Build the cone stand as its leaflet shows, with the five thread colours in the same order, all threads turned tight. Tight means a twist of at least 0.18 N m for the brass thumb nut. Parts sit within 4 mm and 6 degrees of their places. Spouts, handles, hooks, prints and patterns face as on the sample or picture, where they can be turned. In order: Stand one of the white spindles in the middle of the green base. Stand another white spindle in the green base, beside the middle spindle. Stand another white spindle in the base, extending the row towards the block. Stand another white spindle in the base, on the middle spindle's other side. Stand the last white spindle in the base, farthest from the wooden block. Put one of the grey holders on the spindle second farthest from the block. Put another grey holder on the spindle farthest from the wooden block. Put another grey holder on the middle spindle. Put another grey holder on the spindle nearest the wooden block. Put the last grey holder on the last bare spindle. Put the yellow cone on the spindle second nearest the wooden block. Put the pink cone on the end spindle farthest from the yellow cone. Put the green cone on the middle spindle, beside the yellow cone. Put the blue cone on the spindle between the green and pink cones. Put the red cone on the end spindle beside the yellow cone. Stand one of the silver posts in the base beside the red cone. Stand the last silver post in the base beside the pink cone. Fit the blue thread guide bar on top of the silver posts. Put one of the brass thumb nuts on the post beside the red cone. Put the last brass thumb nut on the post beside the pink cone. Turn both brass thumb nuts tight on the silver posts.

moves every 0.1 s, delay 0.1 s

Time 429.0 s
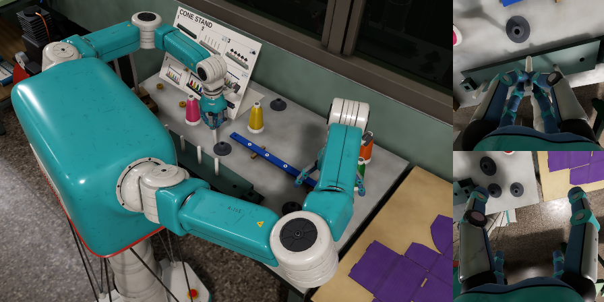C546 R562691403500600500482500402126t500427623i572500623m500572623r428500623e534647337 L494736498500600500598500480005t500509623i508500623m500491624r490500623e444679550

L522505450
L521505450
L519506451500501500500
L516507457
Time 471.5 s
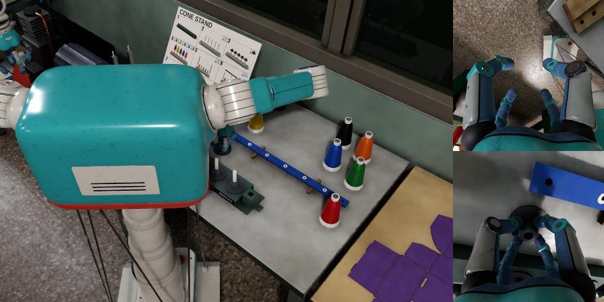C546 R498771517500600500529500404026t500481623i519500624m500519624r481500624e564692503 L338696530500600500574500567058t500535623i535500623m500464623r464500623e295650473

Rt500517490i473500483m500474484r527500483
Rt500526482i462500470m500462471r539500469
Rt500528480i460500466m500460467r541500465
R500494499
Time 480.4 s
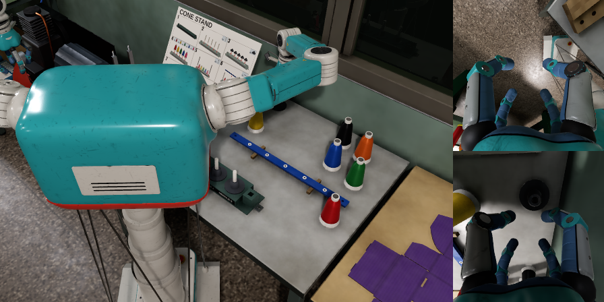C546 R555752573500600500600500505052t500467623i533500623m500532623r467500623e565679506 L338696530500600500574500567058t500535623i535500623m500464623r464500623e295650473

hold
hold
hold
R498514500t500504500i496500500m500497500r504500500
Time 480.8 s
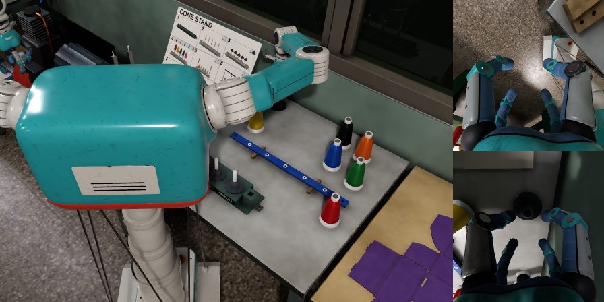C546 R554753576500600500600500506052t500467623i533500623m500532623r467500623e564680507 L338696530500600500574500567058t500535623i535500623m500464623r464500623e295650473

R497530500i495500500m500496500r505500500
R498534499t500504500r505500500
R499528500t500504500i495500500m500496500r505500500
R500521499t500504500i495500500m500496500r505500500
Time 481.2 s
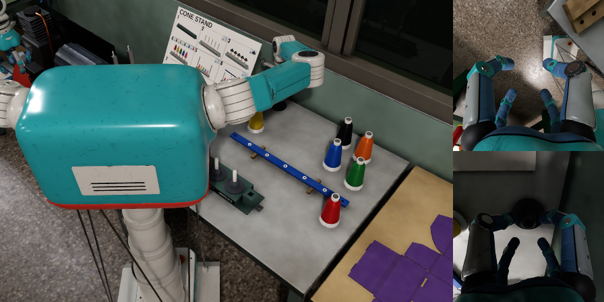C546 R553765576500600500600500506044t500471623i528500623m500529623r472500623e560687509 L338696530500600500574500567058t500535623i535500623m500464623r464500623e295650473

R500514499t500504500i495500500m500496500r505500500
R500507499t500504500i495500500m500496500r505500500
Rt500504500i495500500m500496500r505500500
Rt500504500i495500500m500496500r505500500
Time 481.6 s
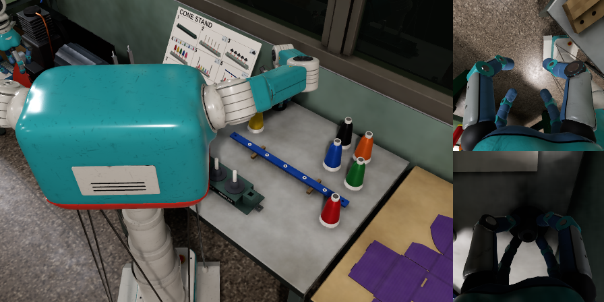C546 R553771576500600500600500505035t500476623i523500623m500524623r478500623e559690509 L338696530500600500574500567058t500535623i535500623m500464623r464500623e295650473

Rt500504500i495500500m500496500r505500500
R500499500t500504500i495500500m500496500r506500500
Rt500504500i500500499m500496500r501500499
Rt500499500i500500499m500496500r500500499
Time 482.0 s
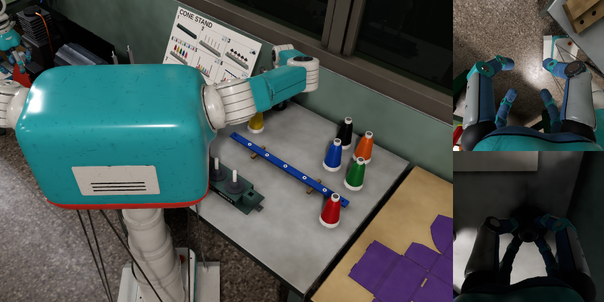C546 R553771576500600500600500506026t500480623i519500624m500520623r481500624e559690510 L338696530500600500574500567058t500535623i535500623m500464623r464500623e295650473

Rt500506497i488500495m500492496r512500494
Rt500518490i472500485m500476486r529500484
Rt500528482i461500471m500465473r540500470
Rt500529479i460500466m500463469r541500465
R500497499r540500466
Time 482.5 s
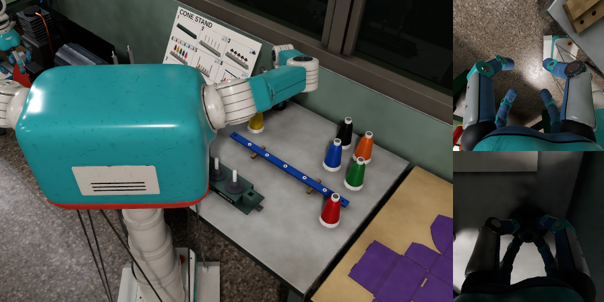C546 R553771576500600500600500506021t500483622i517500622m500517622r483500623e558690510 L338696530500600500574500567058t500535623i535500623m500464623r464500623e295650473

R500492497t500528480i460500467
R501485493500499500500
R502479481500498500500
R501477468500495500500
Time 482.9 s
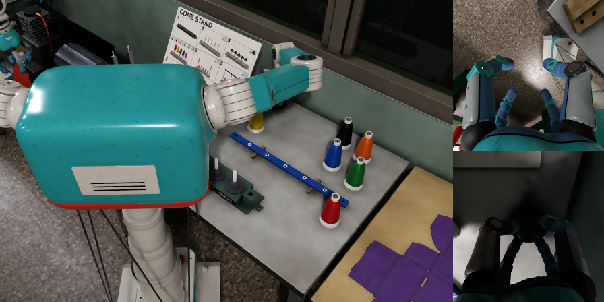C546 R553766573500600500600500507021t500483622i517500622m500517622r483500623e564686506 L338696530500600500574500567058t500535623i535500623m500464623r464500623e295650473

R500475457500490500500e532472468
R498474452500486501500
R495474450499484501500
R491474452499483500500
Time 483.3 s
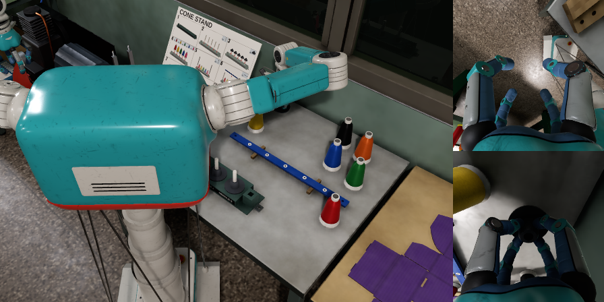C546 R553755553500600500597500526021t500483622i517500622m500517622r483500623e577673491 L338696530500600500574500567058t500535623i535500623m500464623r464500623e295650473

R484474454500482500500
R476474458500482501500
R467475465499483501500
R460477472499483500500
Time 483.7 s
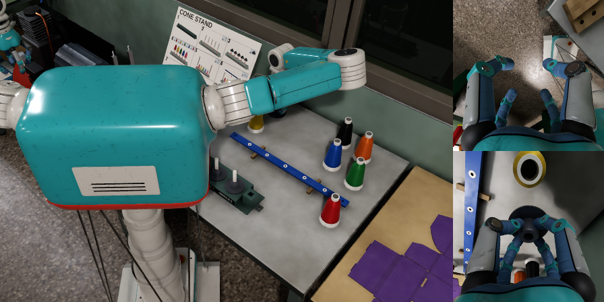C546 R543744535500600501586500551021t500483622i517500622m500517622r483500623e581663480 L338696530500600500574500567058t500535623i535500623m500464623r464500623e295650473

R454481479499483500500
R450485483499483500500
R448489485500483500500e488508528
R448492486500483501500
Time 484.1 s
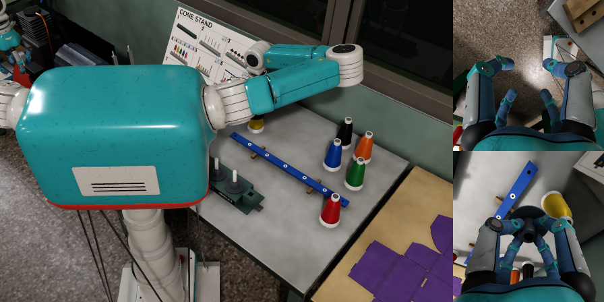C546 R522738527501600500570499571021t500483622i517500622m500517622r483500623e579665487 L338696530500600500574500567058t500535623i535500623m500464623r464500623e295650473

R448494486500483501500
R448497485500483500500
R448499484500482500500
R448500484500482500500
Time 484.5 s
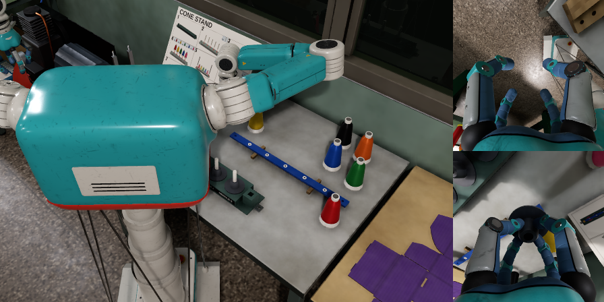C546 R499737520500600500549500587021t500483622i517500622m500517622r483500623e568673504 L338696530500600500574500567058t500535623i535500623m500464623r464500623e295650473

R448501482500483500500
R449502481500484500500
R451504481500486500500
R454505483500489501500
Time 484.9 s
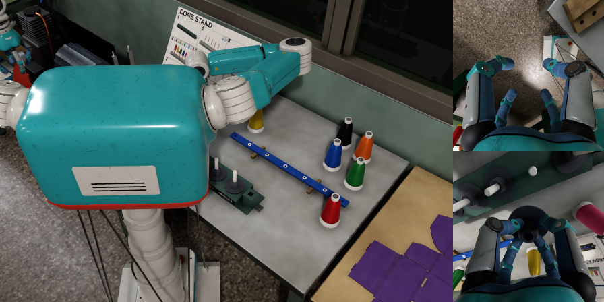C546 R476738512500600500527500596021t500483622i517500622m500517622r483500623e547682520 L338696530500600500574500567058t500535623i535500623m500464623r464500623e295650473

R463507486500493501500
R476508489500497500500
R488505494
hold
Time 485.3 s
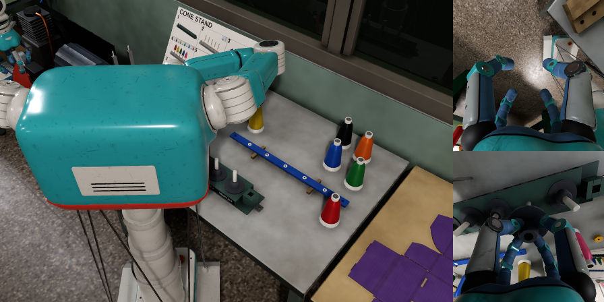C546 R464742507500600500520500598021t500483622i517500622m500517622r483500623e534687525 L338696530500600500574500567058t500535623i535500623m500464623r464500623e295650473

hold
hold
hold
R500499499
R501501499
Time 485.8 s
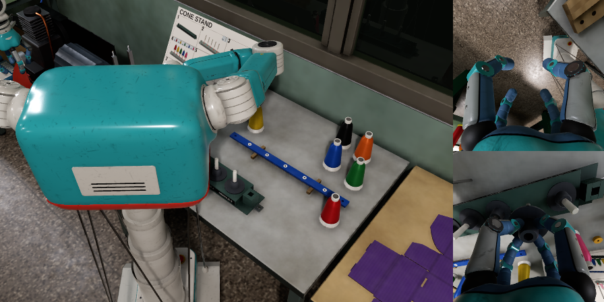C546 R464742507500600500520500598021t500483622i517500622m500517622r483500623e534687525 L338696530500600500574500567058t500535623i535500623m500464623r464500623e295650473

R501503499
R501503499
R500503499
R500503499
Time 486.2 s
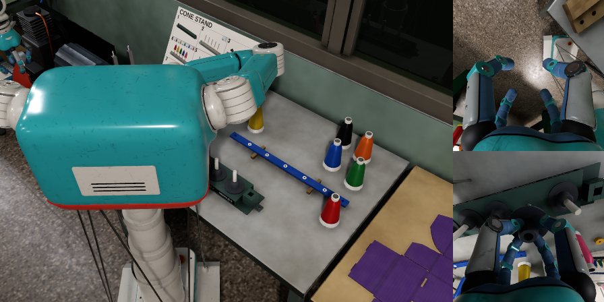C546 R465744507500600500520500598021t500483622i517500622m500517622r483500623e535688525 L338696530500600500574500567058t500535623i535500623m500464623r464500623e295650473

R500503499
R500503499
R500504499
R500504499
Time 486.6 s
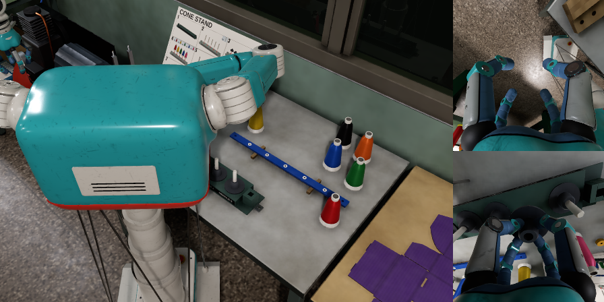C546 R465746507500600500520500598021t500483622i517500622m500517622r483500623e535689525 L338696530500600500574500567058t500535623i535500623m500464623r464500623e295650473

R500503499
hold
hold
hold
R500511500i461499467m500463469r540499467
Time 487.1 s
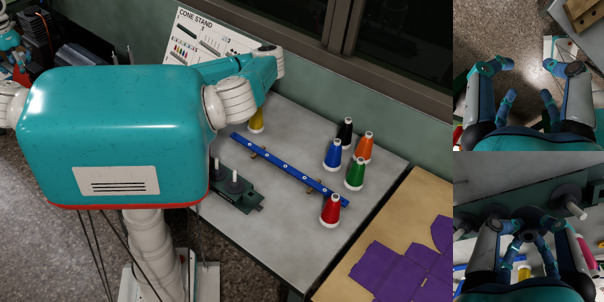C546 R465747507500600500520500598021t500483622i517500622m500517622r483500623e535690524 L338696530500600500574500567058t500535623i535500623m500464623r464500623e295650473

R500524500
R500529499
R500527499
R500520500
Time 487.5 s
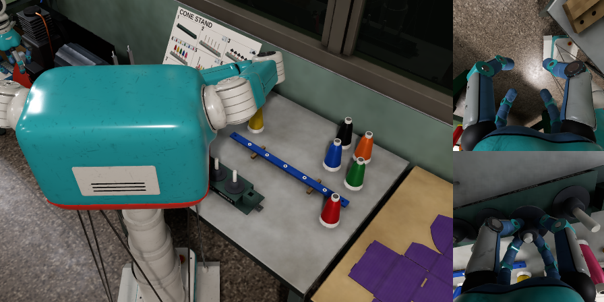C546 R465757507500600500520500598021t500483622i517500622m500517622r483500623e535697522 L338696530500600500574500567058t500535623i535500623m500464623r464500623e295650473

R500513500
R500509500
R500507499
R500504499
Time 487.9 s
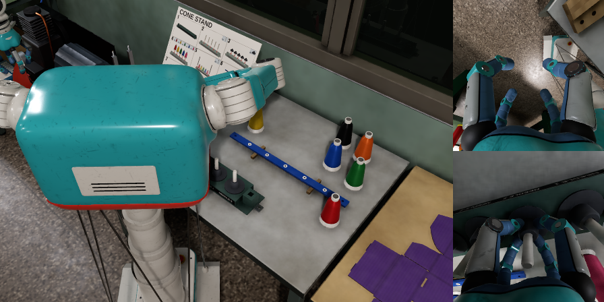C546 R465763507500600500520500598021t500483622i517500622m500517622r483500623e535699521 L338696530500600500574500567058t500535623i535500623m500464623r464500623e295650473

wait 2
Rt500515492i477499487m500478487r524499487
Rt500501500i499500500m500499500r501500500
Rt500499500i501500500m500501500r499500500
Rt500498500i502500500m500502500r498500500
R500501499t500497500i503500500m500503500r497500500
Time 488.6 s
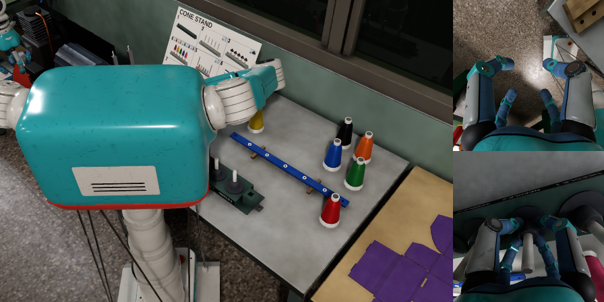C546 R465764507500600500520500598026t500480622i520500623m500520622r480500623e535699521 L338696530500600500574500567058t500535623i535500623m500464623r464500623e295650473

R500497499t500492500i509500500m500508500r491500500
R500482500t500482500i518500499m500518500r482500499
R500466500t500486501i515500500m500515501r485500500
R500458499m500510501
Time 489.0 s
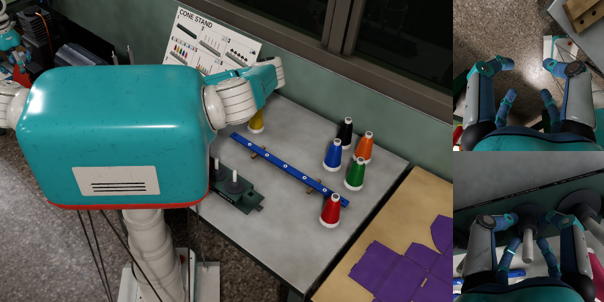C546 R465757507500600500520500598054t500466623i533500623m500533623r467500623e535696522 L338696530500600500574500567058t500535623i535500623m500464623r464500623e295650473

R502458501t500498500r497500500
R512466507i501500500r499500500
R523476514
R535481521
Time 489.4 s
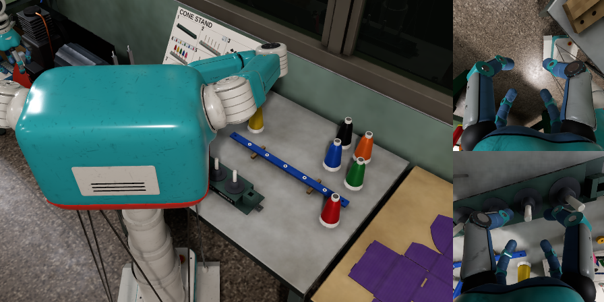C546 R470742511500600500520500598059t500464623i537500623m500536623r464500623e541685523 L338696530500600500574500567058t500535623i535500623m500464623r464500623e295650473

R542483525
R545484527
R545486527
R546488527
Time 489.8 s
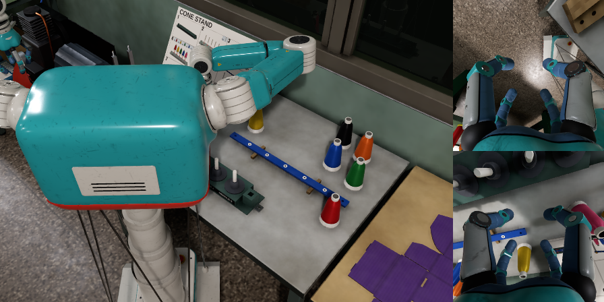C546 R489736523500600500520500598060t500464623i537500623m500537623r463500623e560674512 L338696530500600500574500567058t500535623i535500623m500464623r464500623e295650473

R546490528
R547494527499500500500e525481472
R548498526
R549501525
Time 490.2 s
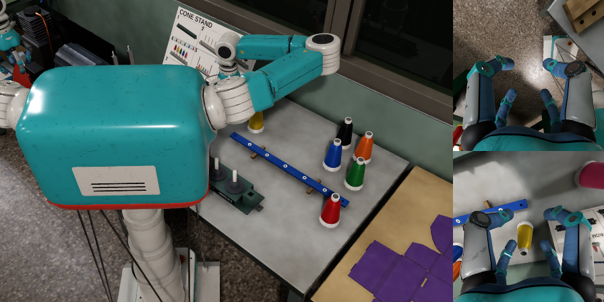C546 R509733535500600500520500598060t500464623i537500623m500537623r463500623e571667500 L338696530500600500574500567058t500535623i535500623m500464623r464500623e295650473

R548502523
R541500520
R532499515
R518499508
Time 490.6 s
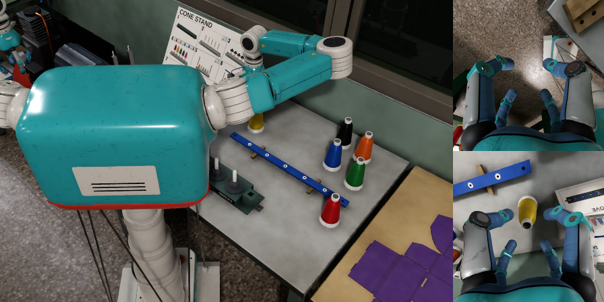C546 R528734544500600500520500598060t500464623i537500623m500537623r463500623e576664493 L338696530500600500574500567058t500535623i535500623m500464623r464500623e295650473

R506499502
hold
hold
R499511499t500505500i495500500m500495500r505500500
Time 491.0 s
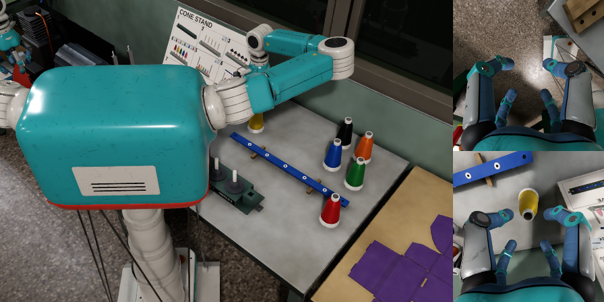C546 R529734545500600500520500598060t500464623i537500623m500537623r463500623e576664492 L338696530500600500574500567058t500535623i535500623m500464623r464500623e295650473

R499523499
R500530498m500495500r505500500
R500530499t500504500i496500500m500495500r505500500
R500525499t500504500i496500500m500495500r505500500
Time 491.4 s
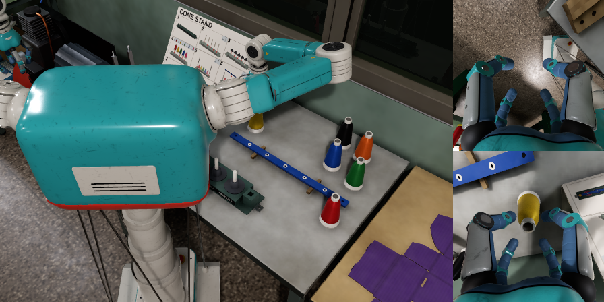C546 R529746545500600500520500598049t500469623i532500623m500531623r469500623e575670494 L338696530500600500574500567058t500535623i535500623m500464623r464500623e295650473

R500518499t500504500i496500500m500495500r505500500
R500512500t500504500i496500500m500495500r505500500
R500509500t500504500i496500500m500495500r505500500
R500505499t500504500i496500500m500495500r505500500
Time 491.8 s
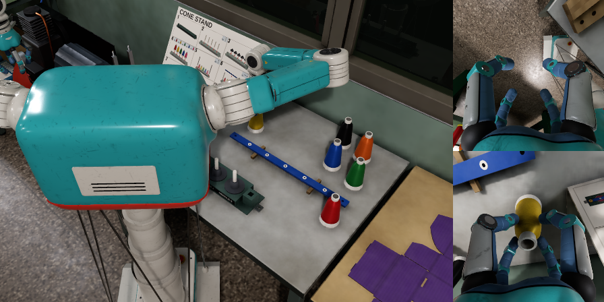C546 R529753545500600500520500598038t500474623i527500623m500525623r474500623e574674495 L338696530500600500574500567058t500535623i535500623m500464623r464500623e295650473

R500502499t500504500i496500500m500494500r505500500
Rt500505498i492500497m500490496r510500496
Rt500517492i475500488m500474486r526500486
Rt500527483i462500474m500462472r538500472
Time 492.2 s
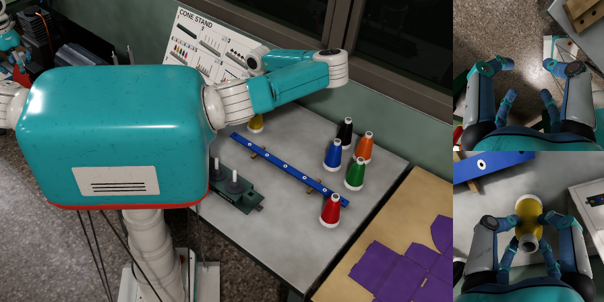C546 R529753545500600500520500598034t500476623i525500623m500523623r477500623e574674495 L338696530500600500574500567058t500535623i535500623m500464623r464500623e295650473

Rt500530481i460500471m500460469r540500469
R500499499i461500472r539500470
R499492499t500528482r539500471
R498484498t500526484i464500476m500463473r537500474
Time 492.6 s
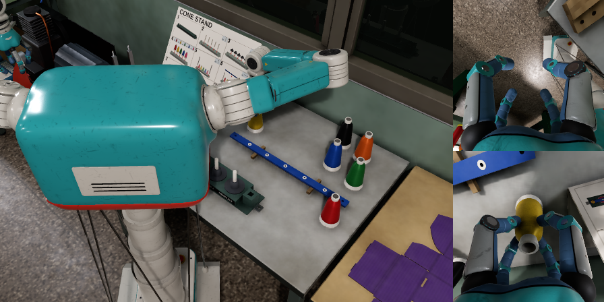C546 R529753545500600500520500598032t500477622i524500622m500522622r478500622e574674495 L338696530500600500574500567058t500535623i535500623m500464623r464500623e295650473

R493473495t500520490i471500484m500470482r530500483
R486464492
R477461486t500523487i467500480m500466478r533500479e500482502
R469461482t500526484i464500476m500463474r537500474e498483504
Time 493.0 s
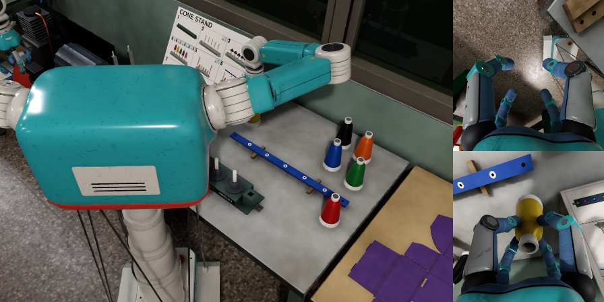C546 R523739541500600500520500598032t500477622i524500622m500522623r477500622e575667494 L338696530500600500574500567058t500535623i535500623m500464623r464500623e295650473

R464463480t500528482i461500473m500461470r539500471e493487510 Le500500500
R460468479
R457477477
R454485475
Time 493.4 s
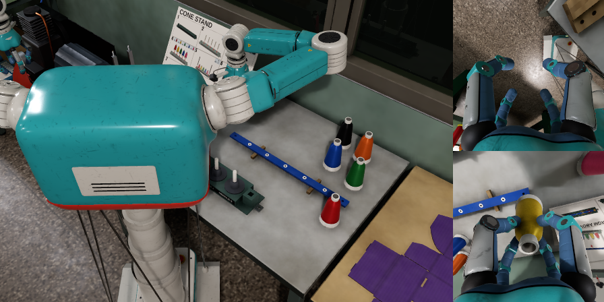C546 R506726532500600500520500598032t500477622i524500622m500522622r477500622e570664501 L338696530500600500574500567058t500535623i535500623m500464623r464500623e295650473

R453491473
R453493472
R453495472
R453496472501500500500
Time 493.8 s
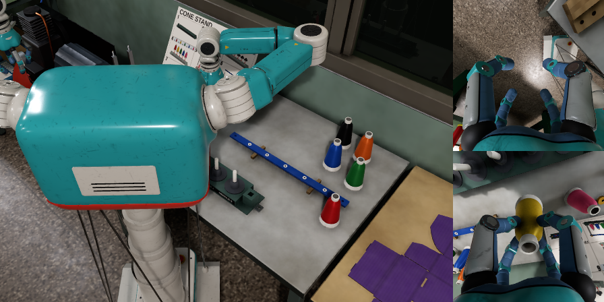C546 R485723519500600500520500598032t500477622i524500622m500522622r477500622e557667515 L338696530500600500574500567058t500535623i535500623m500464623r464500623e295650473

R454498473e452505533
R457499475e451504528
R467502479
R478505486
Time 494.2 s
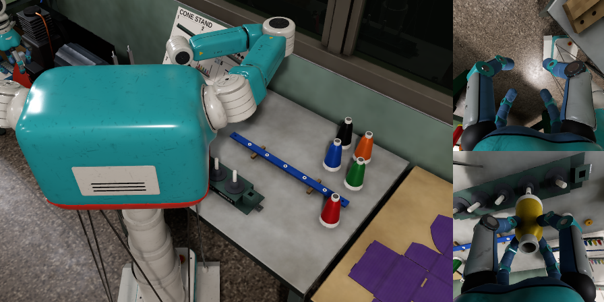C546 R467724509500600500520500598032t500477622i524500622m500522622r477500622e537669527 L338696530500600500574500567058t500535623i535500623m500464623r464500623e295650473

R490503493
R497500497
hold
hold
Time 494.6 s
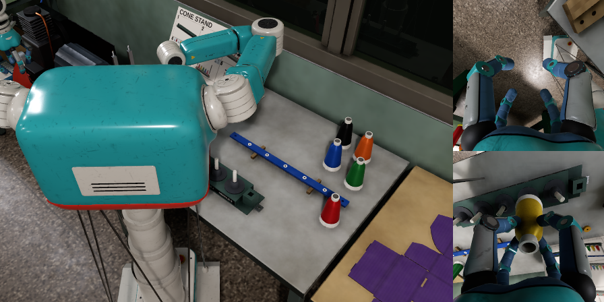C546 R464725507500600500520500598032t500477622i524500622m500522622r477500622e533671528 L338696530500600500574500567058t500535623i535500623m500464623r464500623e295650473

R501513500
R502528500
R502534500
R501533499
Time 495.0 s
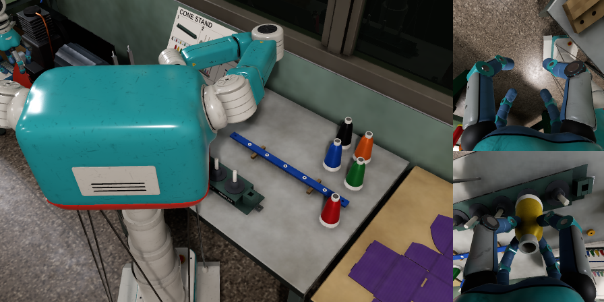C546 R465735507500600500520500598032t500477622i524500622m500522622r477500622e534678527 L338696530500600500574500567058t500535623i535500623m500464623r464500623e295650473

R500526499
R500518499
R500512499
R500508499
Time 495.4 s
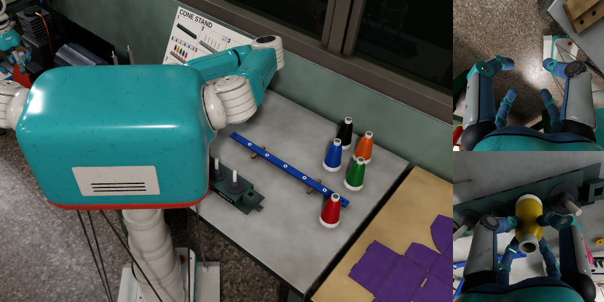C546 R465745507500600500520500598032t500477622i524500622m500522622r477500622e534684526 L338696530500600500574500567058t500535623i535500623m500464623r464500623e295650473

R500503500
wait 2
R500502500t500515493i478500489m500477488r523500489
Rt500501500i499500500m500499500r501500500
Rt500499500i501500500m500501500r499500500
Rt500498500i502500500m500502500r498500500
Rt500497500i503500500m500503500r497500500
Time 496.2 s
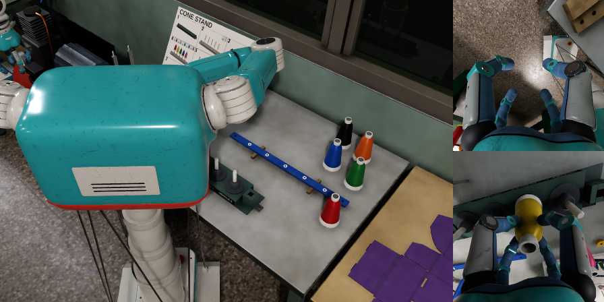C546 R465745507500600500520500598036t500475622i526500622m500525623r475500623e534685526 L338696530500600500574500567058t500535623i535500623m500464623r464500623e295650473

R501497499t500492500i508500500m500510500r491500500
R501484499t500488501i511500501m500512500r488500500
R500470500t500492501i508500501m500509500r491500500
R500463502
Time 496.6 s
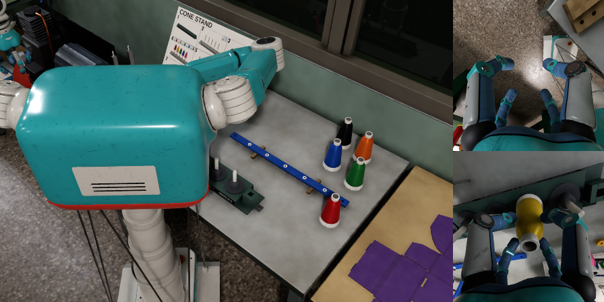C546 R465742507500600500520500598055t500465623i534500623m500534623r466500623e534681527 L338696530500600500574500567058t500535623i535500623m500464623r464500623e295650473

R500463507i501500500
R502469521
R503476535
R504487544
